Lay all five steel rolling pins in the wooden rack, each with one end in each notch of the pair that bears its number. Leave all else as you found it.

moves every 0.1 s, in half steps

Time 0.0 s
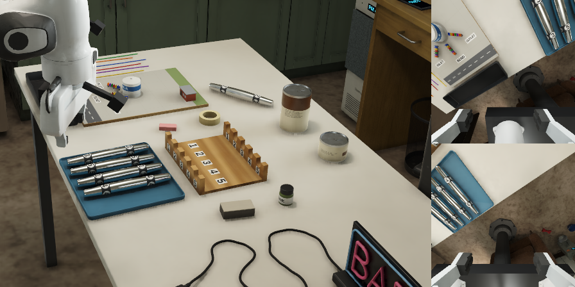C531 R438672542500600500483500401080e333584498 L414678648500600500483500401080e313565657

L500500500500500500460
R488498486 L508500488501496498460
R468494461 L520500469499490497460
R456488442 L536500446499482496500
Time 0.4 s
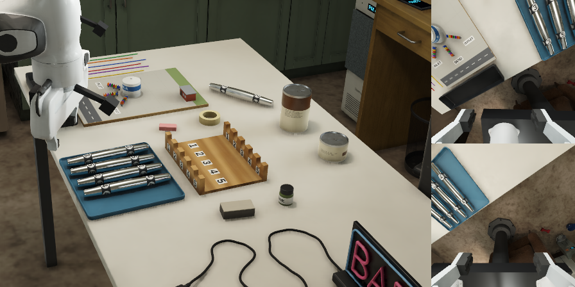C531 R434671536500600500483500401080e330581496 L417678644501600500489500401063e316565656

R452488441 L547500431501476492460
R453490443 L554500423501474492479
R454490441 L555500419499474491500
R466494456 L557504420499474491500
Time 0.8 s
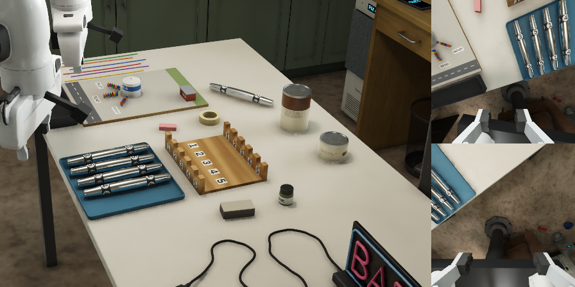C531 R424669524500600500483500401080e319574490 L429678627507600501509500400031e326566653

R485498481 L555508419501474490500
L554520423501474490500
L550536428501476492500
L545552437501480492500
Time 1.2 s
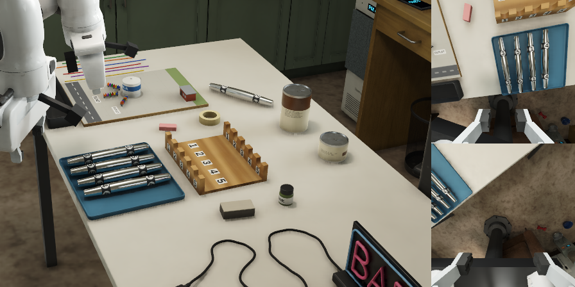C531 R423668523500600500483500401080e317573489 L439683612512599504527501404031e341570649

R500500500 L538570447500484494500
L528582459500486494500
R500500500 L522590469499490496500
L515596480501494496500
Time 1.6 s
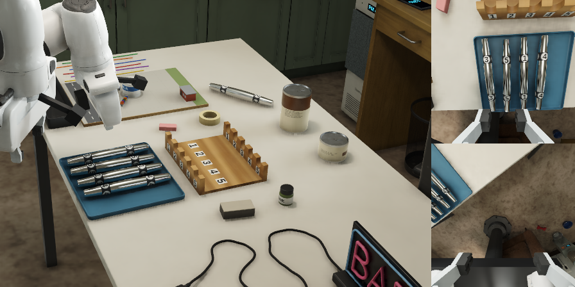C531 R423669523500600500483500401080e317573489 L447702601515599507538500408031e358579643

L510598488501496496500
L504586493
L503568499
L499542502
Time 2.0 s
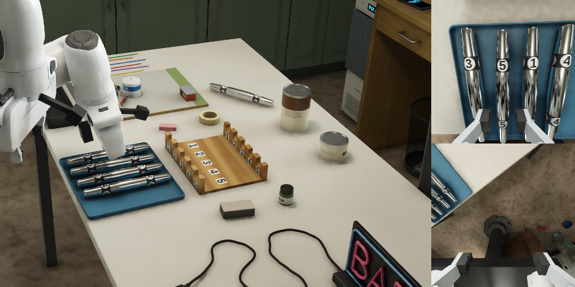C531 R423669523500600500483500401080e317573489 L448719600516599507540500408031e369588638

L499518502
hold
hold
L500502500
L500518500
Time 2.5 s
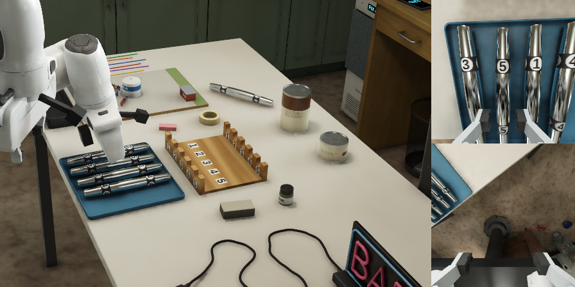C531 R423669523500600500483500401080e317573489 L448720600516598507539500408031e370590637

L501534498
L500536500500498500500
L499526502500498500469
L500516500
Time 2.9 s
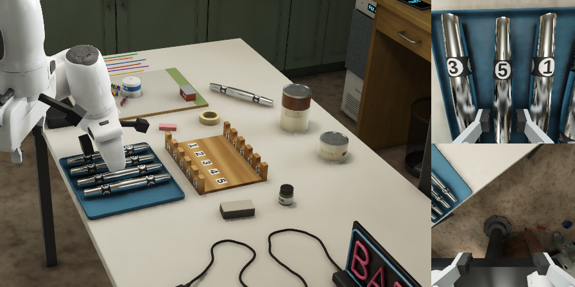C531 R423669523500600500483500401080e317573489 L448727600516598507540500408031e373594635

L500508500
L500502500
hold
hold
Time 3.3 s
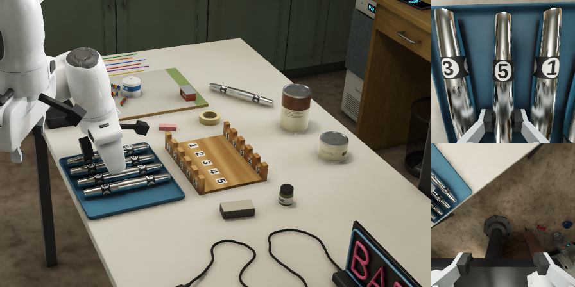C531 R423669523500600500483500401080e317573489 L448728600516598507540500408024e373594635

hold
hold
L502478501
L509456499498500499500
L537444495496500499500
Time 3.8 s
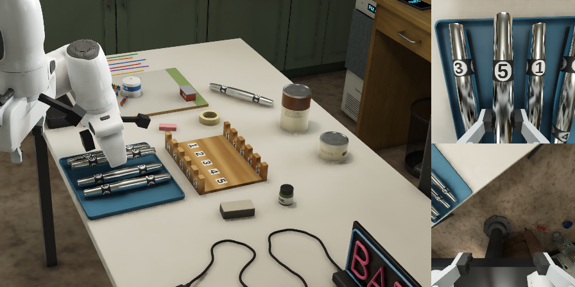C531 R422669523500600500483500401080e317573489 L449722599516598506540499408024e372592636

L566452492496500499500
L587464490494500498500
L593476490495500496500
L595488490493498496500
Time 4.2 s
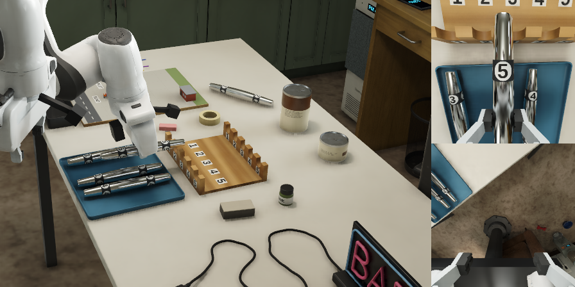C531 R423669523500600500483500401080e317573489 L468715597517598503540496408024e376595639

L596494489493498496500
L596496489493500496500
L597498487493500496500
L598500489494500494500
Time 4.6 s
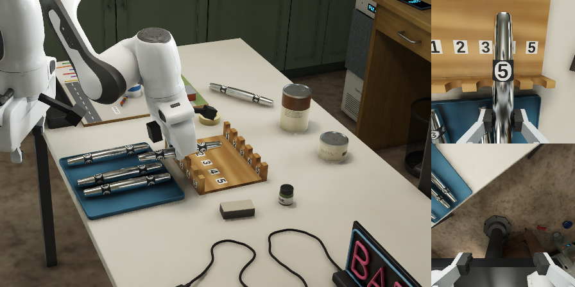C531 R423669523500600500483500401080e317573489 L487714595518598499540491409024e384608639

L596502489494500494500
L597500487494500494500
L594498488494498494500
L579500489
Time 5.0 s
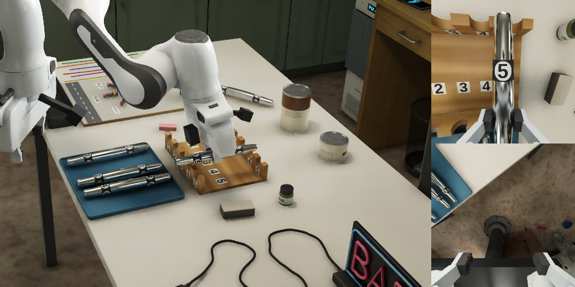C531 R423669523500600500483500401080e317573489 L508714593521598494540486409024e392628637

L557502491497500497500
L531502495
L511502499
hold
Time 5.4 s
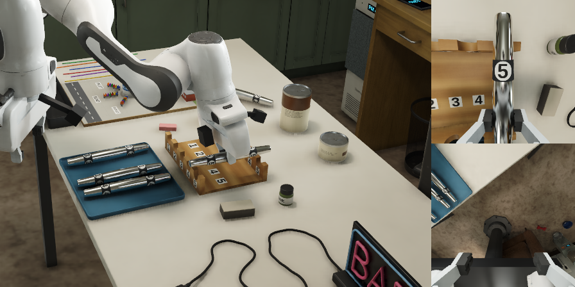C531 R423669523500600500483500401080e317573489 L516714592522597493540484410024e393643635

L499500497501500498500
hold
hold
hold
hold
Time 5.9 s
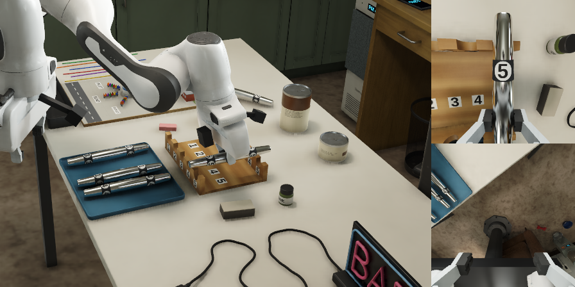C531 R423669523500600500483500401080e317573489 L515714592523597493540484410024e393642635

L503518499
L504534499501498498500
L502540501
L502526501501500498510
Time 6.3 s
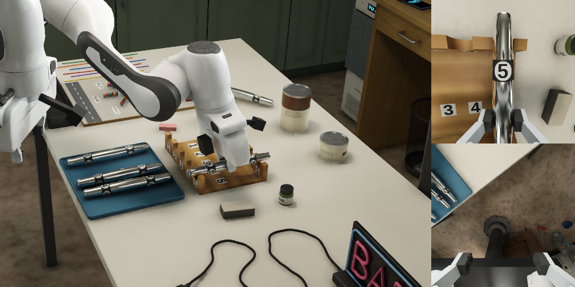C531 R423669523500600500483500401080e317573489 L516720592523597493541484410024e393648634

L501514498501500498503
L500510500500500500500
L500502500
hold
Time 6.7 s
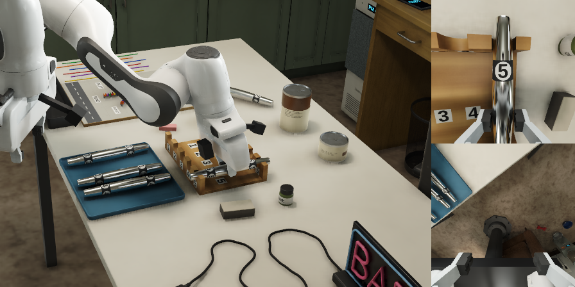C531 R423669523500600500483500401080e317573489 L516722592523597493540484410027e393650634

L500502500
hold
hold
hold
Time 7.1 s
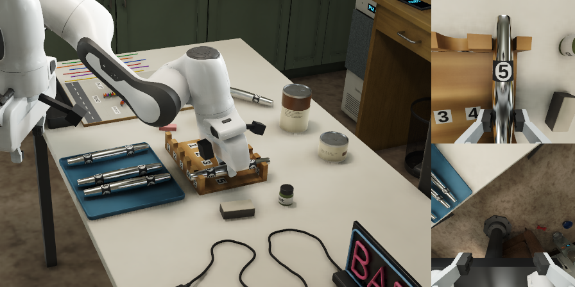C531 R423669523500600500483500401080e317573489 L516722592523597493540484410027e393651634

L499478504
L492458504502500501506
L469454499502500501500
L437480488503502505500e491388516
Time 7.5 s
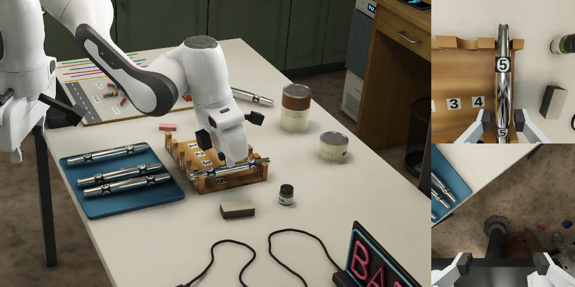C531 R423669523500600500483500401080e317573489 L513716592523597494540485410033e393637635

L419490485504502508500
L412492480506500508500
L405496476506500508500
L402500477506502508500
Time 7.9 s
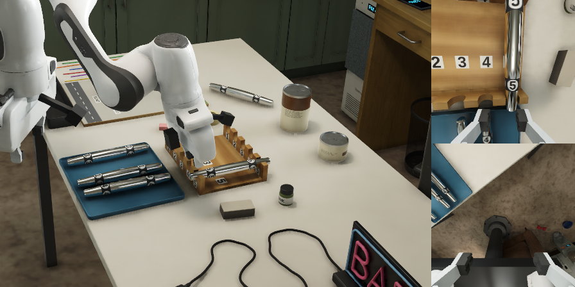C531 R423669523500600500483500401080e317573489 L494714588519598497541490409033e388616636

L404502480506502508500
L403500475505500510500
L405504476507500511500
L407510477508500509500
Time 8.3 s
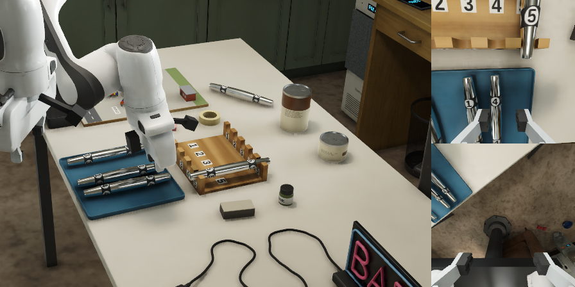C531 R423669523500600500483500401080e317573489 L473715583514599501541496409033e380603634

L420520481506500508500
L447532487
L475532494
L490518497
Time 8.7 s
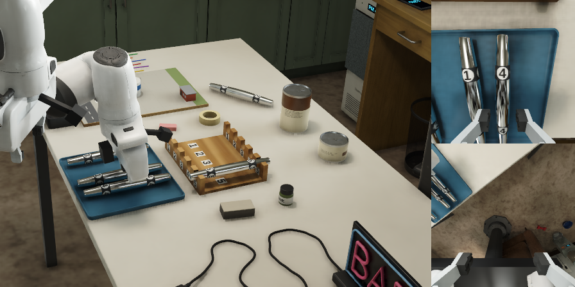C531 R423669523500600500483500401080e317573489 L461720580510599504541499409033e377601631

hold
hold
hold
L500518500501500503500e510512503
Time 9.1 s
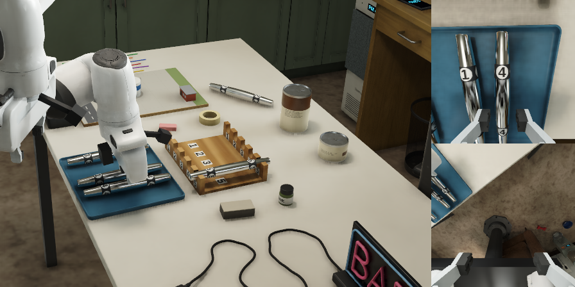C531 R423669523500600500483500401080e317573489 L460720580510599504541500409033e377601631

L500534500
R502500501 L499536502
L500524500500500500467
L501514498
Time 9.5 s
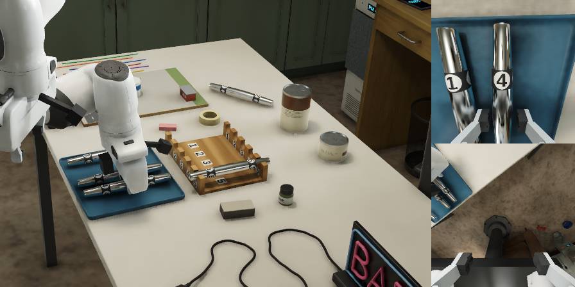C531 R423668523500600500483500401080e317573489 L460727580509600505541501409033e380605631

L500510500
hold
hold
hold
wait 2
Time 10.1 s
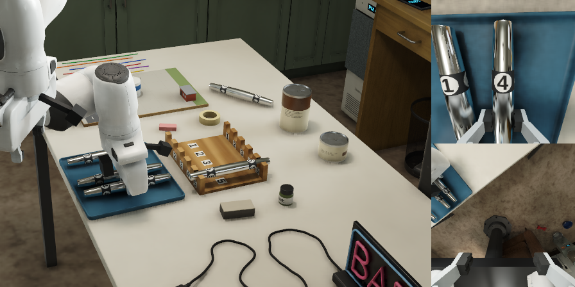C531 R423669523500600500483500401080e317573489 L460728580509599505541501409024e380606630

L504478501
L511456506
L536440513499500497500
L557446525498500499500
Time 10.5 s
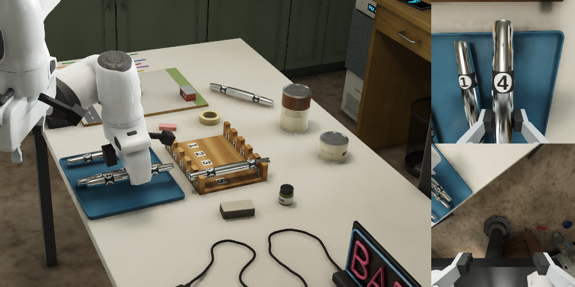C531 R423668523500600500483500401080e317573489 L462722581509599505541500409024e379602632

L576462532496500501500
L583484535496500499500
L589498537496500499500
L589498537497498497500
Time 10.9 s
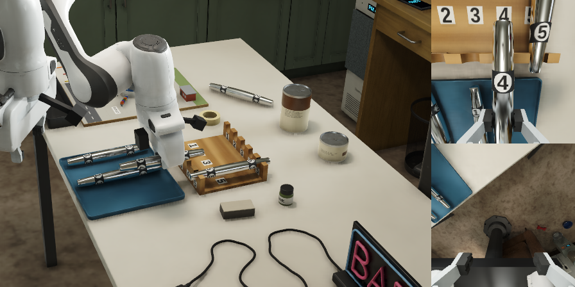C531 R423669523500600500483500401080e317573489 L481715589509600502540498408024e384609636

L590498539497498497500
L590500535495500496500
L591502537
L587500536497500497500
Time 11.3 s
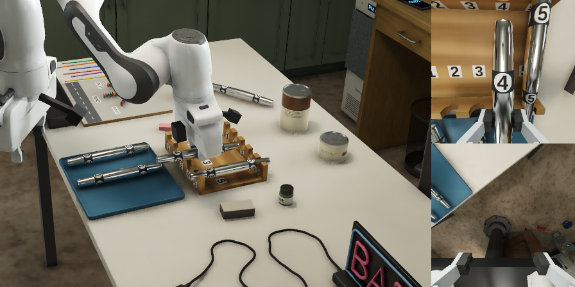C531 R423669523500600500483500401080e317573489 L501715597510599499541495409024e391624639

L573500527497500497500
L554500521
L529500509
hold
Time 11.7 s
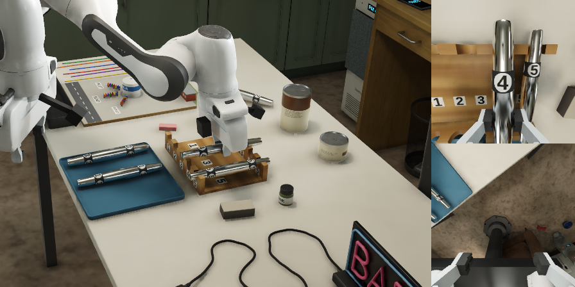C531 R423669523500600500483500401080e317573489 L513715602511599498541493409024e394642638

L501500498
hold
L500502500
L498516499
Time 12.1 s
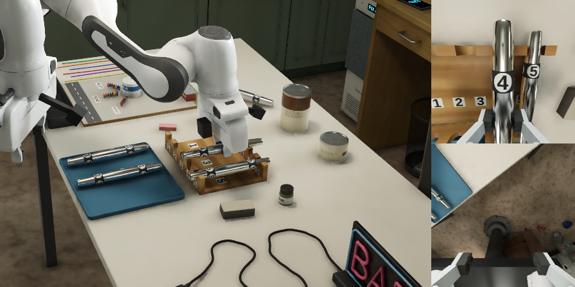C531 R423669523500600500483500401080e317573489 L513715602512599498540493409024e394642638

L499530497
L501534498
L501526498500500500510
L500514500498500499504
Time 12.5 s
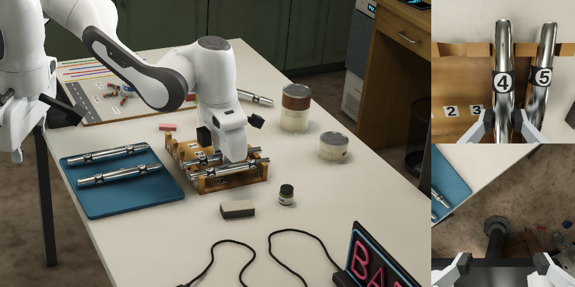C531 R423669523500600500483500401080e317573489 L513721602511599498540493409024e394648637

L500508500
hold
hold
hold
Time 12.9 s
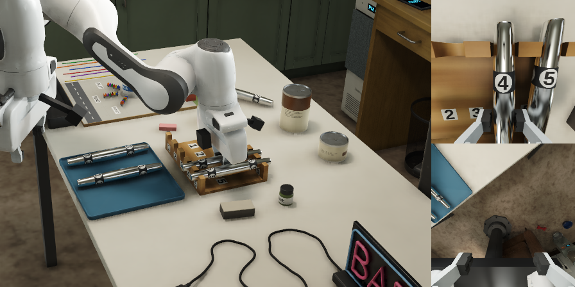C531 R423669523500600500483500401080e317573489 L513723602512599497540493409028e394648637

hold
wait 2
L497478501
L492456504502500501503
L475452507
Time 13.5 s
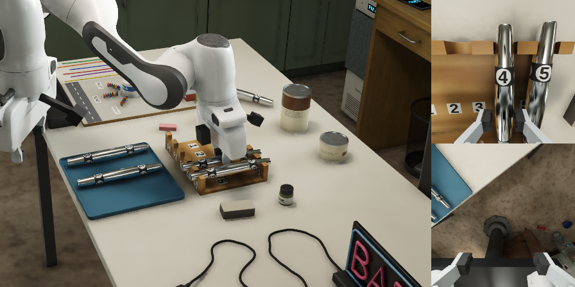C531 R423669523500600500483500401080e317573489 L512720602512599497541493409028e394642638

L451474508501500503500
L439484512501498504500e483400528
L425484512
L408490513500498506500
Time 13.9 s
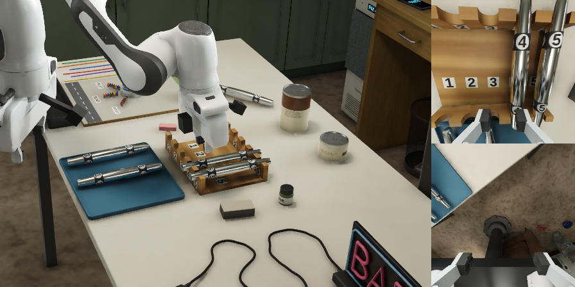C531 R423669523500600500483500401080e317573489 L500713605511599498541494409031e390618643

L400496512
L402500513500500506500
L399502514501500509500
L400500512501498509500
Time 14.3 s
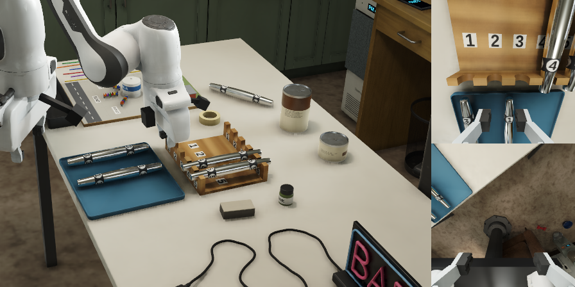C531 R423669523500600500483500401080e317573489 L478713607507600499542496409031e381600646

L400502512502498507500
L401504515502498507500
L402510511501500509500
L408520513501498509500
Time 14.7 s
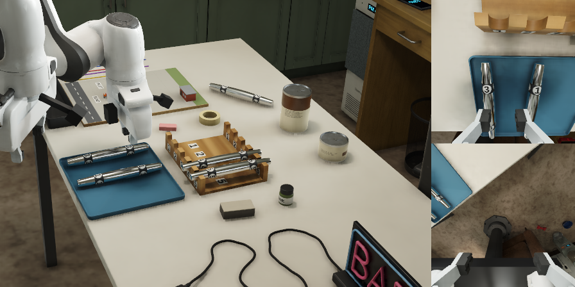C531 R423668523500600500483500401080e317573489 L456714610503600500544498410031e372589648

L431532507
L459540504
L485530501
L496512501
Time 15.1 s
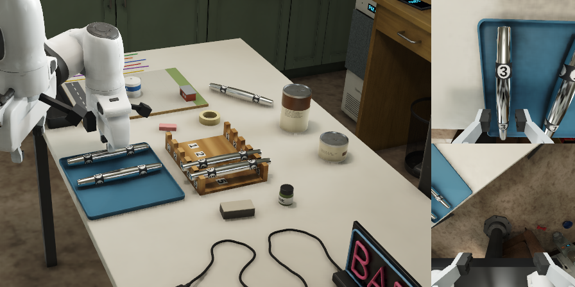C531 R423669523500600500483500401080e317573489 L445721612501600500545500410031e371588647

hold
hold
L503518499e513512504
L501534496499502502500
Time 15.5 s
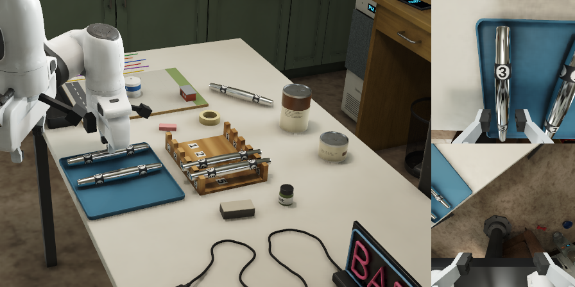C531 R423668523500600500483500401080e317573489 L445722611501600500544500410031e372589647

L501536498
L501524498500500500469
L501514498
L500510500
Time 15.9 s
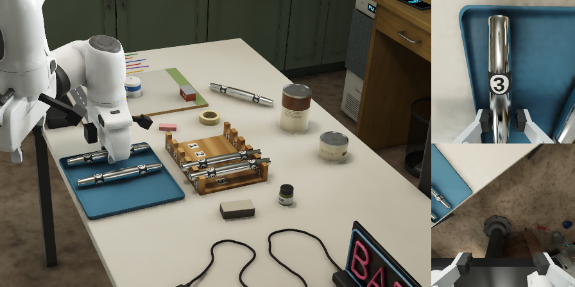C531 R423669523500600500483500401080e317573489 L445728611499600500544500410025e375593647

hold
hold
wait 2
L506478500
L518456502
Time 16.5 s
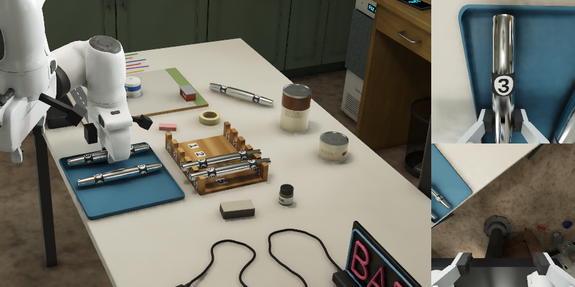C531 R423669523500600500483500401080e317573489 L445728611499600500544500410024e375592647

L548440501
L573444500
L594458501500502500500
L601474501
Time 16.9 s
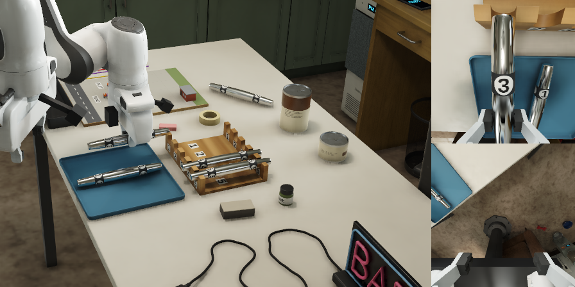C531 R423669523500600500483500401080e317573489 L458716611500600500543501410024e376593648

L604488502
L604494502
L605498500499502497500
L605500500
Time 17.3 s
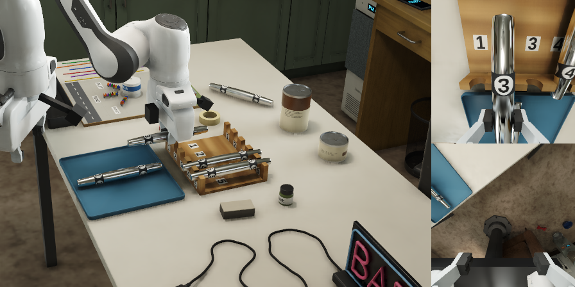C531 R423669523500600500483500401080e317573489 L483713611499600500542501409024e385606647

L601500501
L594500501501502498500
L582504501
L563512499
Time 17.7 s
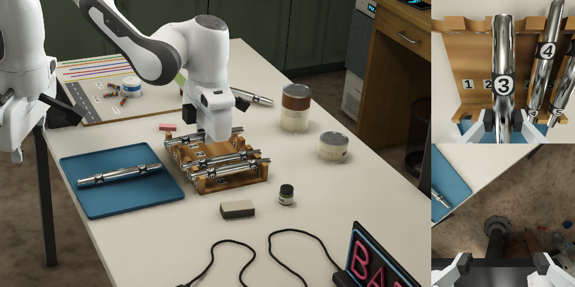C531 R423669523500600500483500401080e317573489 L504713612499600500541500409024e393628644

L536512499
L515506499
hold
hold
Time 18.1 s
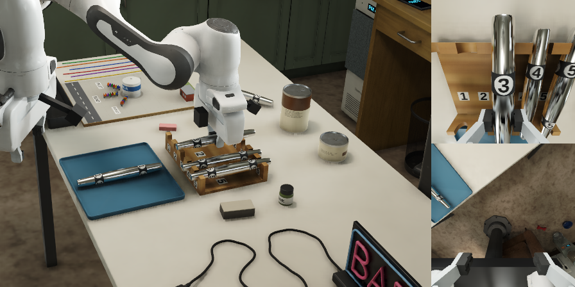C531 R423668523500600500483500401080e317573489 L509715612500600500541500409024e395639642

L499518497
L501532496
L499536496
L500526500500500500510
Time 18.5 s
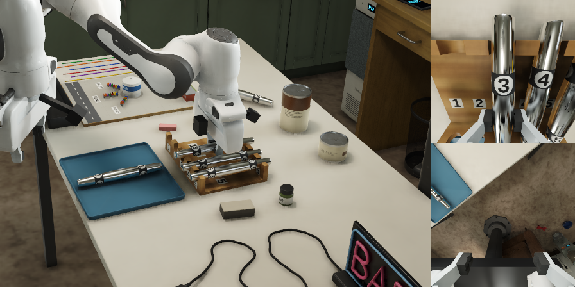C531 R423669523500600500483500401080e317573489 L508721611499600500541501409024e395643641

L502512501498500499503
L500510500
hold
hold
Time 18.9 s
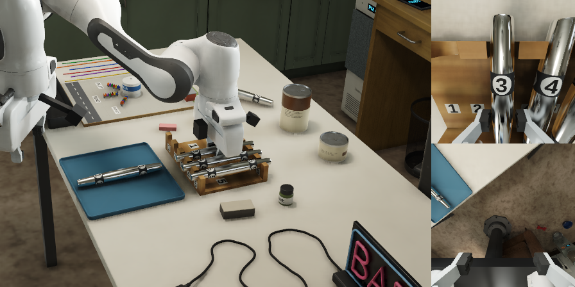C531 R423668523500600500483500401080e317573489 L509723611500600499541500409034e395645641

L500502500
hold
hold
hold
